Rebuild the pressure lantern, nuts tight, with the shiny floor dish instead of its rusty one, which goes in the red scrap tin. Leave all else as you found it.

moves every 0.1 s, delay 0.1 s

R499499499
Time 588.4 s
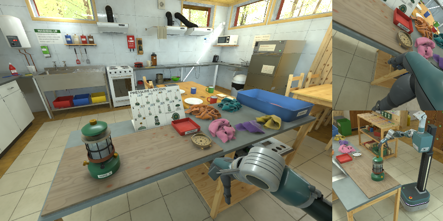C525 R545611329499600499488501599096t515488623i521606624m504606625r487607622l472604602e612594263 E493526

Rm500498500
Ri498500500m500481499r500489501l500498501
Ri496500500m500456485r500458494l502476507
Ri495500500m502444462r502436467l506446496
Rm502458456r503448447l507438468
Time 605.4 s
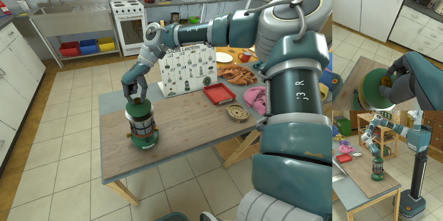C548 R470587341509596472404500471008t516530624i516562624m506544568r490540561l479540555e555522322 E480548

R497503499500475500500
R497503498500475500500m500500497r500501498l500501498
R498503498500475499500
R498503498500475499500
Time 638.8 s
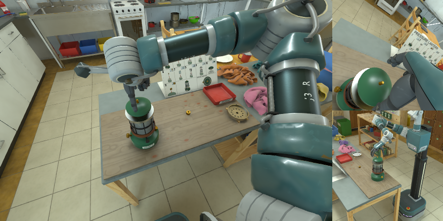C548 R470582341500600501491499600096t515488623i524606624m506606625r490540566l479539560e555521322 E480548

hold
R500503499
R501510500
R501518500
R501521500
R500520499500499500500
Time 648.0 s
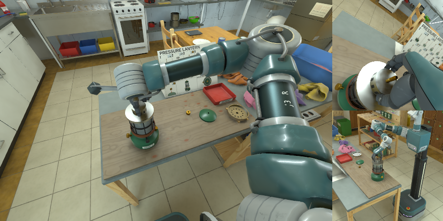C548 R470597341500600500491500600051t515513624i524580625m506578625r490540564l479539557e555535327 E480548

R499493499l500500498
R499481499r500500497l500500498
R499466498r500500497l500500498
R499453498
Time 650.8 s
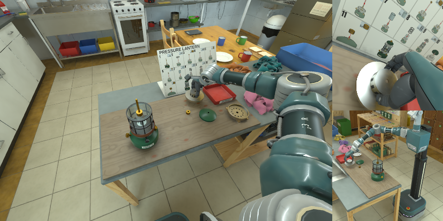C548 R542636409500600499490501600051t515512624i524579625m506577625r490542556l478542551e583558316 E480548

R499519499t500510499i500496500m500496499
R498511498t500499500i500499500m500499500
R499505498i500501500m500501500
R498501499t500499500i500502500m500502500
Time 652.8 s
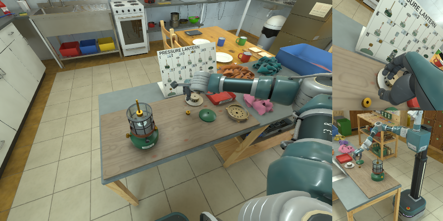C548 R525622387499599511494489599028t515524625i524567625m506566625r490541566l479539560e592554309 E480548

R459479446506502500500t500501500i500499500m500499500r500499500l501500500
R458478446506502500500t501507498i499498499m500497499r500500499l500500499
R458478446506503500500t500499501i500502501m500501501r500500501l500500501
R458478445506503500500t500501500i500499500m500499500l500500501
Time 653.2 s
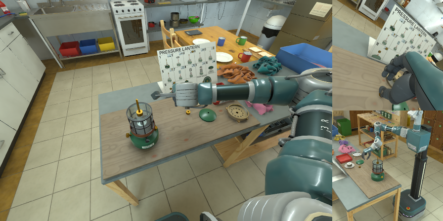C548 R509612366499598521497479598019t515529624i524563625m506563625r490540566l479539559e588552313 E480548

R458479445506502500500t500506499i500497499m500497499r500500498l500500499
R458478445506502499500t500500501i500501500m500501500r501500500l501500500e441487531
R458479446506502499500r501500500e425471528
R459481452506502499500t500496501r500500501l500500501e418459520
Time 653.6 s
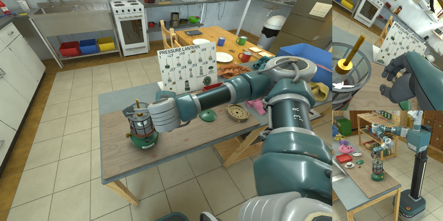C548 R493603344499595530501470595014t515533623i523561625m506561624r490540565l478539559e569550324 E480548

R462485460505502499500i500501500e421458509
R468492477503502499500e440467501
R474499493e460476496
R480503505500500500500e478482495
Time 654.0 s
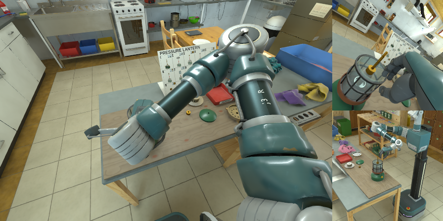C548 R477596327501592539503461592020t515529624i523564625m506564625r490540566l478539560e539535329 E480548

R485504508e485483494
R491503505
hold
hold
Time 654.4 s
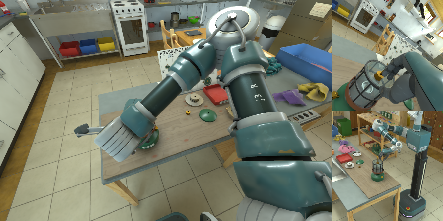C548 R470597329501592539503461592020t515529624i523564625m506564625r490540566l478539560e532528327 E480548

hold
R499500499
R499501499
R499508499e495497499
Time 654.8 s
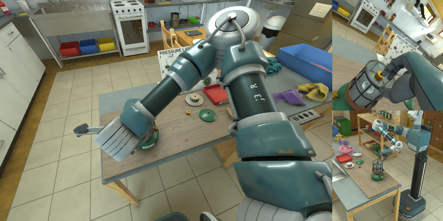C548 R470597329501592539503461592020t515529624i523564625m506564625r490540566l478539560e532528327 E480548

R500516499501499499500e490494498
R500518500e490500499
R500516500t500503500i500498500m500497500
R500510500t500506500i500496500m500495500
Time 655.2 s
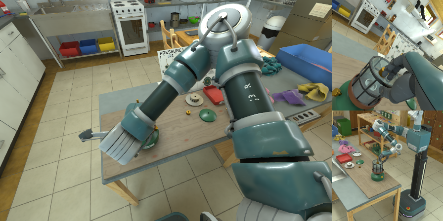C548 R470603330501592540502460592020t515529624i523564625m506564625r490540566l478539560e529527327 E480548

R500504500i500496500m500495500
R500500500t500505500i500496500m500495500
R499500500t500505500i500496500m500495500
R499500500t500505500i500496500m500495500
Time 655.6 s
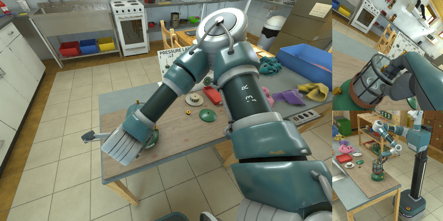C548 R470605330501592539502461592010t515535625i523560625m506559625r490540566l478539560e528529327 E480548

Rt500503500i500495500m500495500
Rt500499500i500495500m500497500
Ri500495500m500500499
Rt500504499i500499500m500498499
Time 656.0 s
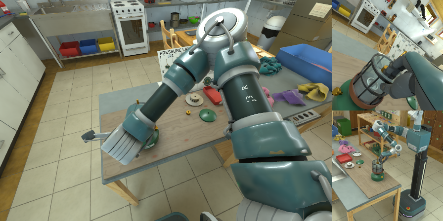C548 R470605330501592539502461592003t515537625i524555626m507555626r490540566l478539560e528529327 E480548

Rt502525490i498491496m499489494r500500499l501500498
Rt506543476i496482490m498479488r500500497l501500497
Rt509551462i494474485m497473482
Rt509549464i495474485r500500497l501500497
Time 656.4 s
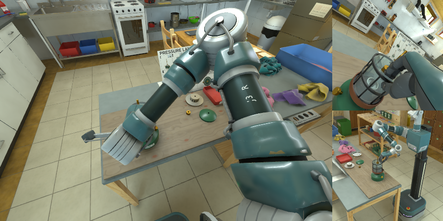C548 R470605330501592539502461592000t514541624i520554625m506554625r490540564l479539558e528529327 E480548

Rt510547465i498474485r500500497
Rl501500498
Rt507544470i495476486m497475483r500500497l500500498
Rt506538477i496480489m498478486l500500498
Rt505535480i496481491m498480488r500501497l500500498
Rr500501497l500501498
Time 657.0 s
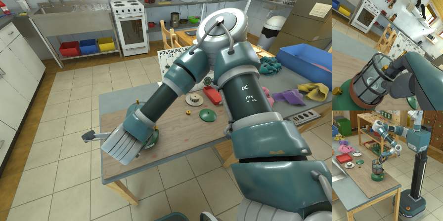C548 R470605330501592539502461592000t515542623i523554625m507554625r490540560l479539554e528529327 E480548

R499495499
R499484499
R500472498i494482491r499501499l500501499e507471490
R500459498e511459484
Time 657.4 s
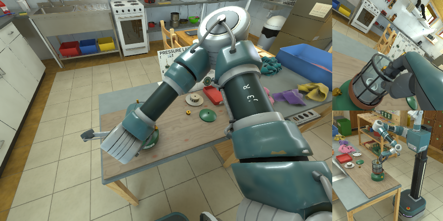C548 R470603330501592539502461592000t516541624i525553625m506554626r490541557l479540552e529528327 E480548

R499450497t505539476i494480489m498478486r500501499l500501499e517461483
R499447498t507543471i494477487m498476484r500502499e523468484
R499447498t508547466i494474484m497474481
R499447499m497473481
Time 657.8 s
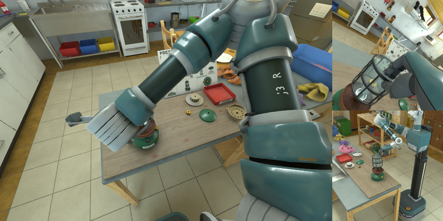C548 R470587330501592539502461592000t515541623i523554625m506554625r490542556l478541551e535513320 E480548

R499447498
R499448498
R500450499
R501455501
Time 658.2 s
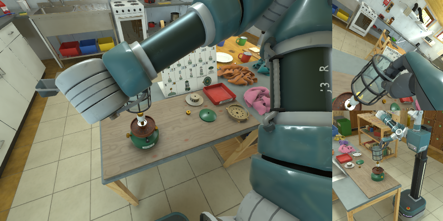C548 R470563330501592539502461592000t515542623i523553625m507553625r490543556l478541551e544503314 E480548

R503463504
R506474507
R509486512
R514502519500502500500
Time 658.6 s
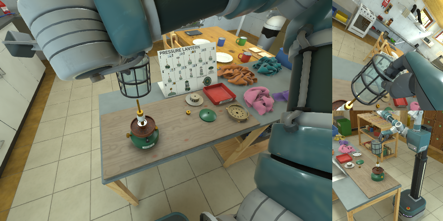C548 R472548332501592539502461592000t515542623i523553625m507553625r490543556l478541551e550499310 E480548

R518518527500503500500e520514507
R522534533500503500500e522522511
R525544537501503500500e524528513
R527549538501503500500e524535514
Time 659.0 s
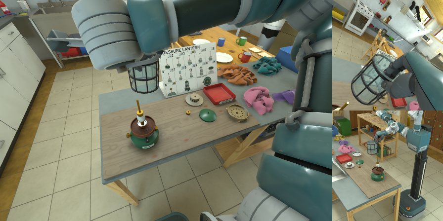C548 R479554343502592538505462592000t515542623i523553625m507553625r490543556l478541551e558505312 E480548

R527549538501503500500e524538514
R527549537501503500500
R527549538501503500500
R527549538501503500500
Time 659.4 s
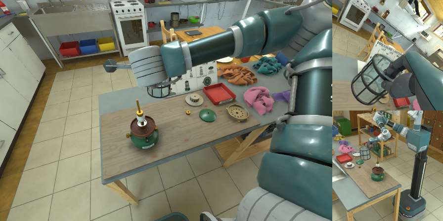C548 R489573357504592538508462592000t515542623i523553625m507553625r490543556l478541551e567520317 E480548

R527549538500503500500
R527549539500503500500
R525548537501503500500
R521545530
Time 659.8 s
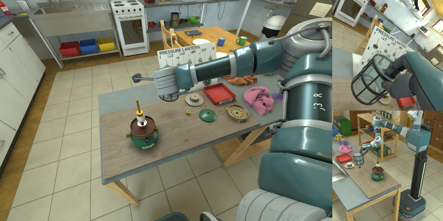C548 R501596376506593537513463592000t515542623i523553625m507553625r490543556l478541551e573532320 E480548

R515541522501502500500e499518505
R510536514
R504531508
R502526503
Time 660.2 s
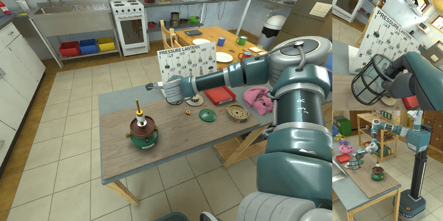C548 R508614386507593537515463591000t515542623i523553625m507553625r490543556l478541551e572540322 E480548

R500520501
R500510499
hold
hold
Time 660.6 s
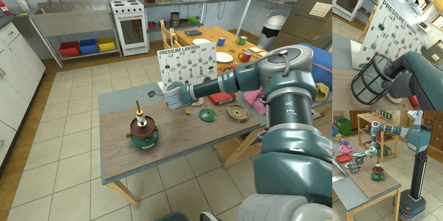C548 R509623387507593537515462591000t515542623i523553625m507553625r490543556l478541551e570545323 E480548

R499498499501500500500t508546467m497473480
hold
R498504498501500499500
R497510497502500497500
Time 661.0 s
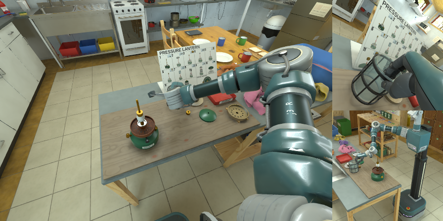C548 R509623387507593537516462591000t515542623i523553625m506553625r490543556l478541551e570545323 E480548

R497513498502500496500
R498511499
R500506498
R500502498
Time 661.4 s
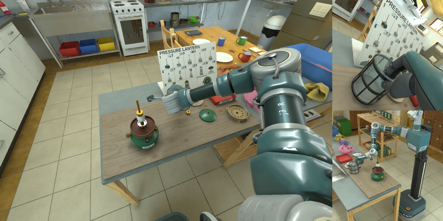C548 R509628387510592539514460591000t515542623i523553625m506553625r490543556l478541551e567548325 E480548

hold
hold
R499500498
hold
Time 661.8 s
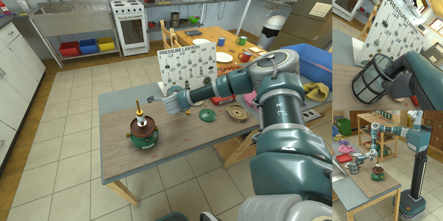C548 R509629387510592539514460591000t515542623i523553625m506553625r490543556l478541551e567548325 E480548

R500500499
hold
Rt507546468
hold
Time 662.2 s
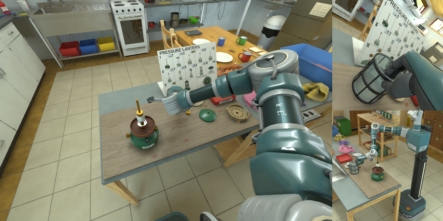C548 R509629387510592539514460591000t515542623i523553625m506553625r490543556l478541551e567549325 E480548

Rt505537479i496479489m498478486
Rt501514495i499493497m499492496
Rt500499500i500501500m500501500
Rt500499500
Rt500499500i500501500m500501500
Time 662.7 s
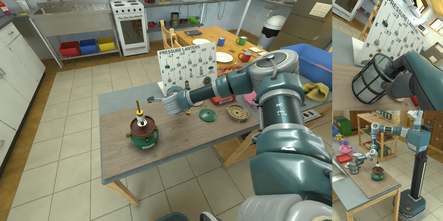C548 R509629387510592539514460591001t515540624i523555625m506555626r490543556l478541551e567549325 E480548

R499500498t500499499i500502499m500501499
Rt500495500i500505500m500506499r500499501l500499501
Rt500492500i500507500m500508499r500499502l501498503
Ri500507500m500507499r500498506l501498505
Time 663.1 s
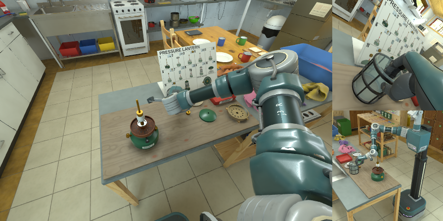C548 R509629387510591539514460590008t515536624i523559625m506559625r490543556l478541551e567549325 E480548

Rt500496501i501503500m500502500r500499504
R499498499i501500500r500497504
R500493499r500499505l500500502
R500487499
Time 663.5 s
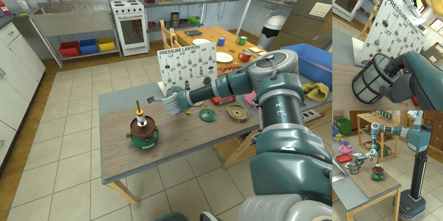C548 R509629387510592539514460591017t515531625i524563625m506563625r490540562l479539556e567549325 E480548

R500485499i500499500l500500502
R499488498l500500502
R499492498r500500501
hold
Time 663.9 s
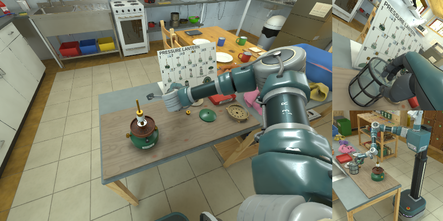C548 R509624387510591539514460590017t515531625i524562625m506563625r490540566l478539558e568546324 E480548

hold
Rl501500501
hold
Rt500496501i500507502m500496498
Rt500483502i498521503m499485486
Rt500468501i495534501m499482468
Rt500463498i495535497m499486458
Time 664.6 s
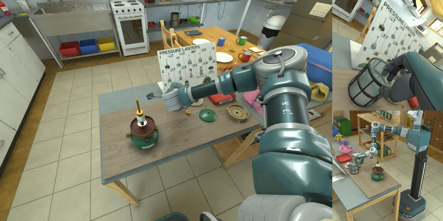C548 R509623387510591539514460590023t515526626i524570627m506557621r490540566l479539560e569546324 E480548

Rt500472496i494523495m500496469
Ri495510497m501499484
Rm501499494
Rm501500495
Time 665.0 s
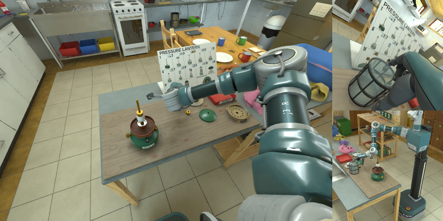C548 R509624387510591539514460590069t515489623i517603625m505544579r490540566l479539560e569546324 E480548

R498498498500499500500t500502501i499497501
R494493491498497503500t500508501i500491501
R489487483495494505500t500511501i500486501
R485481474493491508500t500514501i500487500e516486490
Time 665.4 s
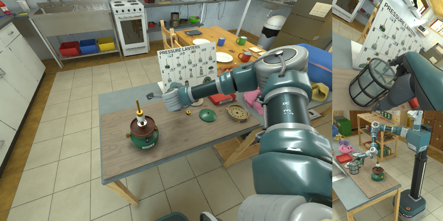C548 R508623386508592538513461591068t515490623i515601625m506544574r490540566l479539560e570545323 E480548

R481478469491489510500i500488500e521488487
R479477467490488510500i500487500e524497486
R479477468490488510500t500503498i500487500e524502486
R479476468490488511500t500508499i500495500
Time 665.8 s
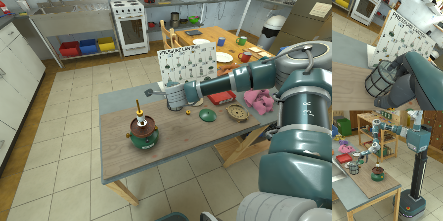C548 R501616376494596529505471596046t515504626i515586625m506544574r490540566l479539560e578541319 E480548

R479476468490488511500t500510500i500495500
R479477467490488510500t500511500
R479477468490489510500t500504500i500493499
R479477468490489511500t502522496i503476494m500500498r500500498l500500498
